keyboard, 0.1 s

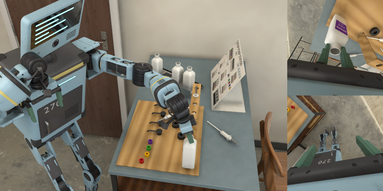R -395 739 906, 0 100 0, -67 0 -74, 110. L 170 969 973, 30 95 3, -8 0 100, 28. Base. Camera 1172, -2 60 80, 100 4 0

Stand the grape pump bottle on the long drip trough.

L> a6 r6 w13 e3 x27
